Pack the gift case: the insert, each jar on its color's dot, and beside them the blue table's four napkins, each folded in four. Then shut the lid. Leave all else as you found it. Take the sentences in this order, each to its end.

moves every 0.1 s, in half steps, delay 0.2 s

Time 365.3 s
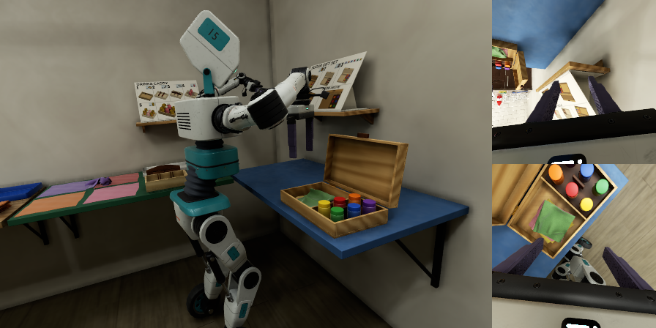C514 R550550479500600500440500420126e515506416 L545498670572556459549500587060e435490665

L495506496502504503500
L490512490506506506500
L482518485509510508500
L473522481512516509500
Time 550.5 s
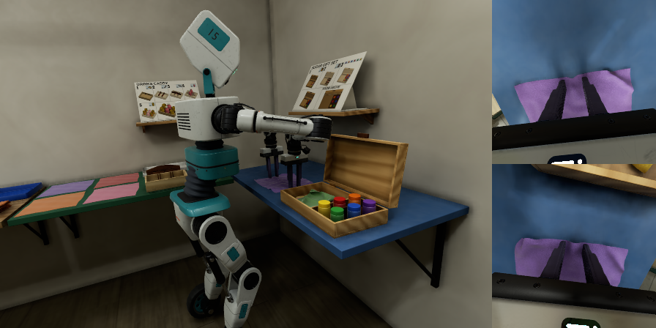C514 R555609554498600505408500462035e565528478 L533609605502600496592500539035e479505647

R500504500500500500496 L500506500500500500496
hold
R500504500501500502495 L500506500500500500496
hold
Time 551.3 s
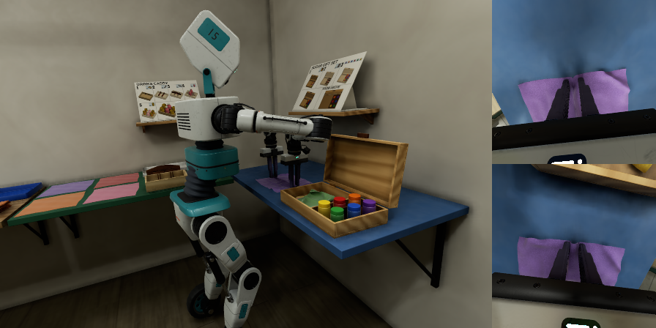C514 R554609554498600505408500461019e565528478 L533609605502600495592500539019e479505648

R500504500500500500493 L500506500500500500492
R500504500500500500493 L500506500500500500493
R499506498500500500495 L498508501500500500495
R499506498501500502495
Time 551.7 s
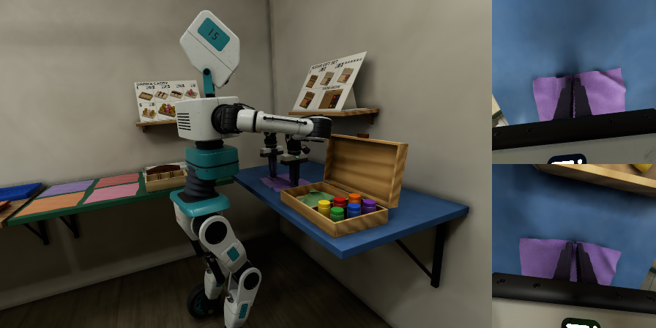C514 R555609554498600504408500462010e565528478 L533609605502600496592500539005e479505647

R499504498501500502495 L498506501
R500506500500500500495
L498508501
hold
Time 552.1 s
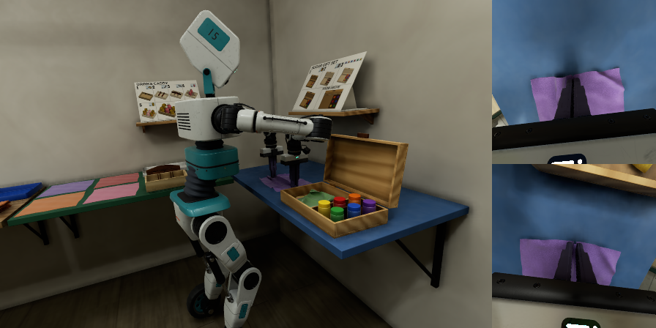C514 R555609554498600505408500461009e565528478 L533609605502600496592499539002e479505647

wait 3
L498506501
hold
L498508501
hold
hold
R499500498 L497500499
R496492497 L496492500
R496478497 L495480498498502501500
R495466498 L495468498
R491460496 L492458498
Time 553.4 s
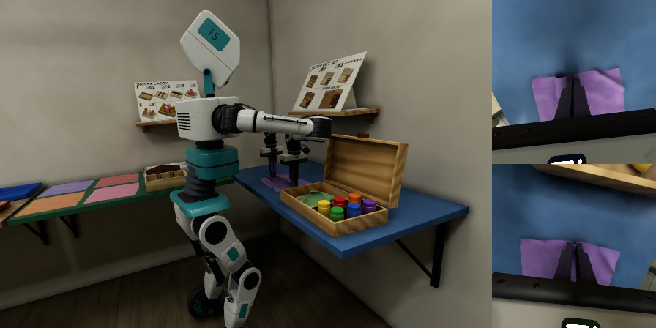C514 R554608554498600505408500461009e565528477 L533608605502600496592500539002e479505648

R490454494 L488454495
R487452493499500503500 L485452494
R483454494 L480454493
R476458490 L476456490
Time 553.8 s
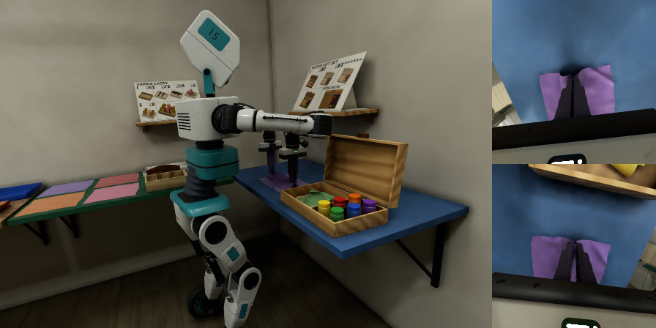C514 R552599553498600505408500461009e566524476 L531600604502600495592500538002e476500649

R475458489 L475458489
R473460488500500500500 L474460490e483470503
R471460489 L471462489
R468466488 L468466488
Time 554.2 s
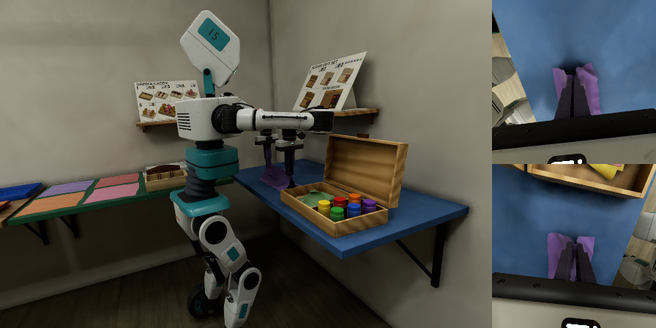C514 R548590551497600505408500462009e566521474 L526590602502600495592500538002e472494651

R467470486 L467470486
R463474484 L463474484
R461478483 L461478483
R458482482e502482499 L456482483
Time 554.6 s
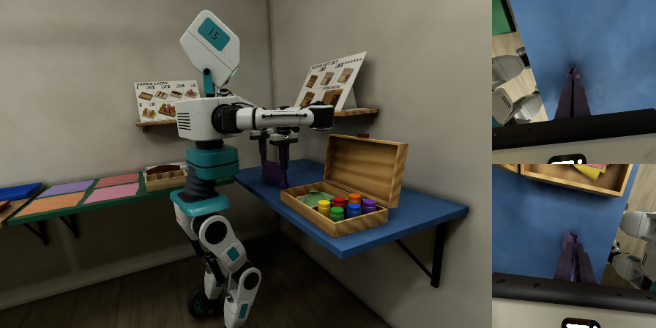C514 R541582548498600505408500462009e566517473 L520582599502600495592500538002e468488652

R456486483e501486502 L456486483
R459490484 L461490483
R466494485 L467492486
R476494490 L476494490
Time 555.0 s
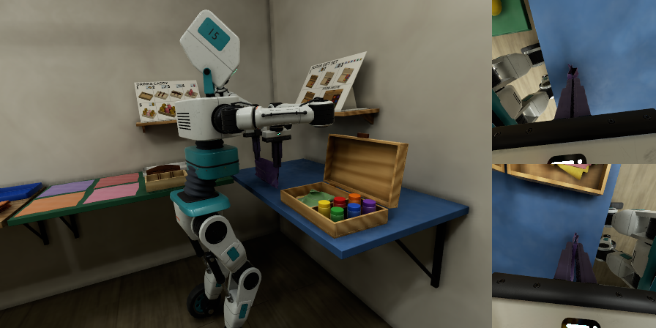C514 R532577545498600505408500462009e566514473 L510578596502600495592500538002e463485653

R483496494 L483496494
R491498496 L491498496
hold
hold
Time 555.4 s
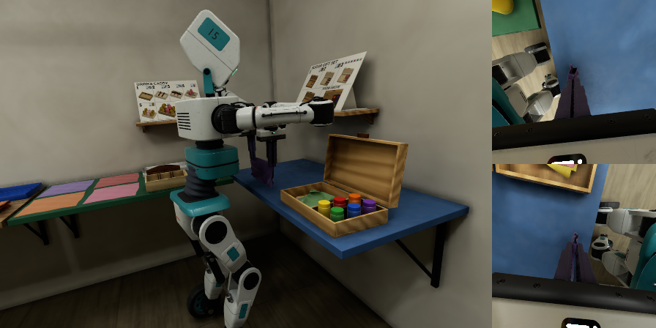C514 R526576542498600505408500462009e566514474 L505576593502600495592500538002e461483654

hold
hold
hold
hold
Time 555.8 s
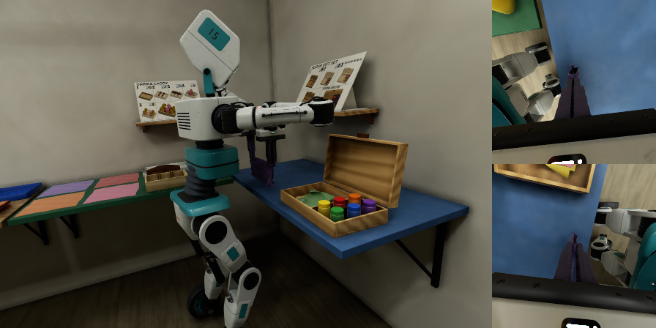C514 R526576542497600505408499461009e566514474 L504576593502600495592500538002e461483654

hold
hold
hold
hold
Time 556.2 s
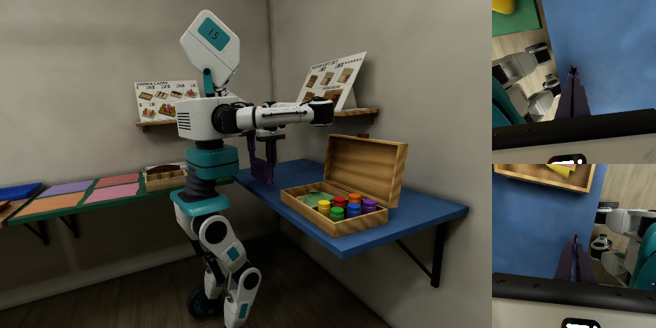C514 R526576542497600505408499461009e566514474 L504576593502600495592500538002e461483654

hold
hold
hold
hold
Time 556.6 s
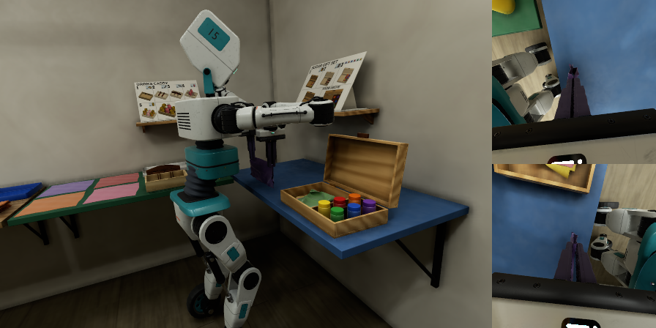C514 R526576542497600505408499461009e566514474 L504576593502600495592500538002e461483654

R501506502 L503506501
R504510503 L505512502
R508516502 L506516503
R511522503 L509520504
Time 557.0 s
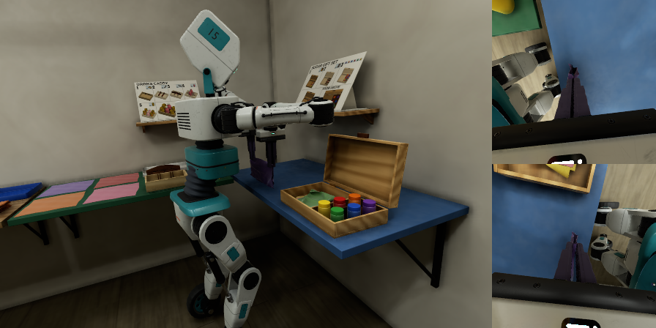C514 R526577542497600505408499461009e566514474 L505577593502600495592500538002e462484653

R515526506 L515526506e513508495
R521528509 L521530509
R525526511 L525526511
R527524512 L526524510
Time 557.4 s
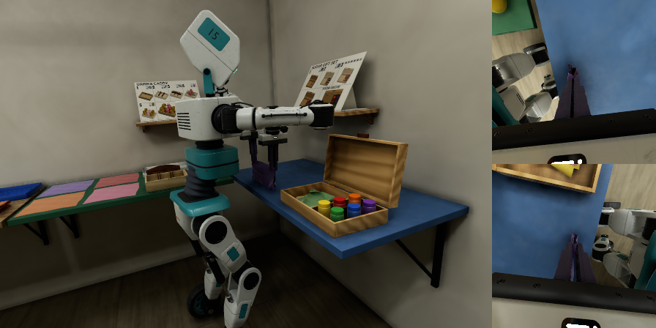C514 R529582543497600505408499461009e566516474 L507582594502600495592500538002e464486653

R529522511 L530522513
R532522512 L532522512
R532522512 L532520512
R530520513 L530520513
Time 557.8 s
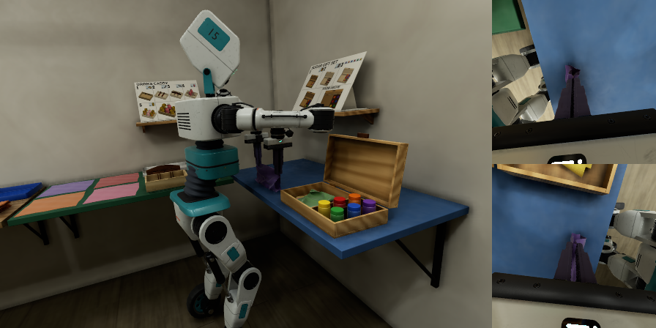C514 R535587546497600505408499461009e566519473 L514587597502600495592501538002e467489653

R530520513 L530522513
R530522513 L527524512
R527524512 L529524511
R527524512 L529524511
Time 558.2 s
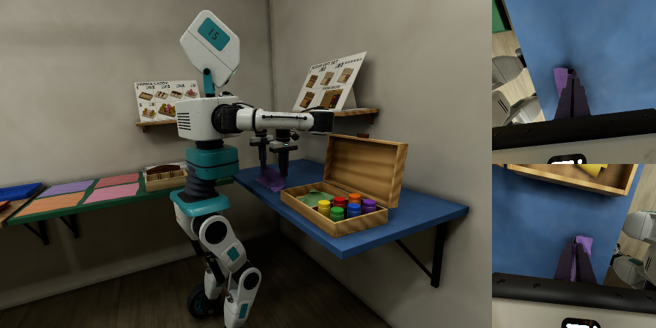C514 R542592549497600505408499461009e565521473 L520592600501600495592501538002e470493652

R527524512 L527524512
R527526512 L527526512
R526526510e500506504 L527526512
R526526510e501500506 L526526510
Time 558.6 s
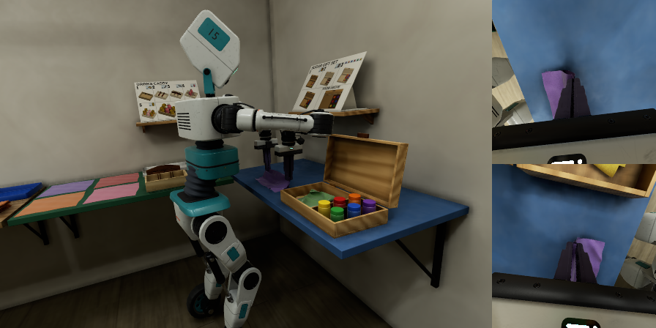C514 R548597551497600504408499462009e565524475 L526597602501600495592501538002e474498651

R526526510e500506509 L526526510
R526526510 L525526511
R522524511 L522524511
R517520509 L517520506
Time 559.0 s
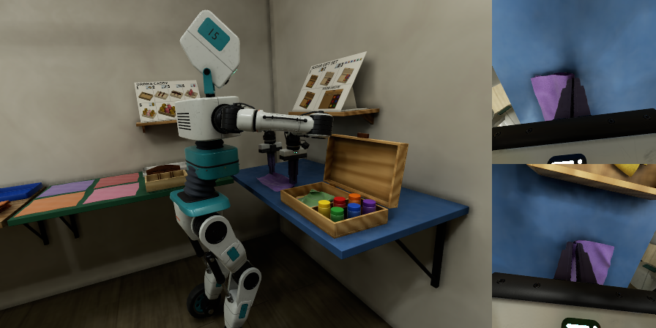C514 R554603554497600505408499461009e565525476 L532603605501600495592501538002e477502649

R512516505 L512516505
R508512502 L508510502
L505504502
hold
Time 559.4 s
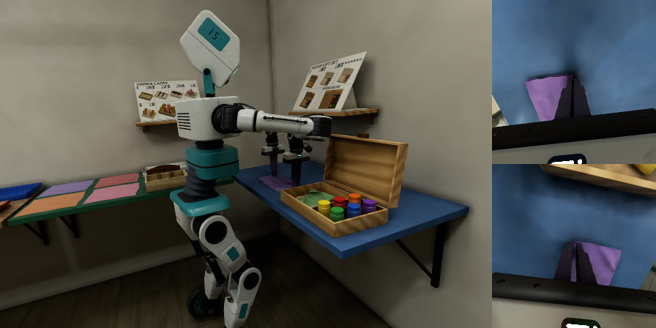C514 R557607555497600505408499462009e565527478 L536608606502600495592501538002e479506648

hold
hold
R502500499
R502500499500500500511 L500500500500500500518
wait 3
